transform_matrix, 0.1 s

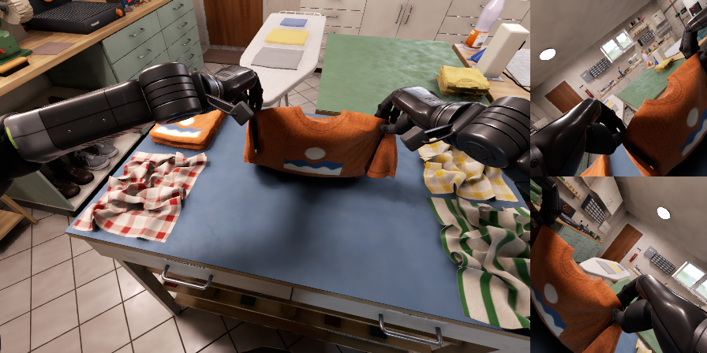R 562 -169 1072, 46 18 -87, 81 33 49, 0, tips 16 44 122, 21 58 125, 4 57 124, -13 54 122, -28 55 109. L 560 111 1091, 45 -18 -87, -81 33 -49, 0, tips 15 -45 123, 21 -56 126, 4 -52 124, -12 -49 122, -28 -51 110. Base. Head 9 46. Camera 87 12 1397, 67 10 -74, 15 -99 0
right matrix: -0.372 0.808 0.456 0.562 0.928 0.327 0.176 -0.169 -0.007 0.489 -0.872 1.072; gripper: 0.000; thumb: 0.016 0.044 0.122; index: 0.021 0.058 0.125; middle: 0.004 0.057 0.124; ring: -0.013 0.054 0.122; little: -0.028 0.055 0.109
left matrix: -0.375 -0.809 0.453 0.560 -0.927 0.329 -0.179 0.111 -0.005 -0.487 -0.873 1.091; gripper: 0.000; thumb: 0.015 -0.045 0.123; index: 0.021 -0.056 0.126; middle: 0.004 -0.052 0.124; ring: -0.012 -0.049 0.122; little: -0.028 -0.051 0.110
base: 0.000 0.000 0.000
head: 0.151 0.798

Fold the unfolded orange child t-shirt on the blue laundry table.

right matrix: -0.379 0.821 0.427 0.542 0.925 0.335 0.177 -0.169 0.002 0.462 -0.887 1.050; thumb: 0.017 0.050 0.119; index: 0.021 0.052 0.123; middle: 0.004 0.056 0.123
left matrix: -0.388 -0.817 0.426 0.538 -0.921 0.344 -0.181 0.111 0.002 -0.463 -0.887 1.068; thumb: 0.016 -0.053 0.119; index: 0.020 -0.048 0.123
head: 0.148 0.798
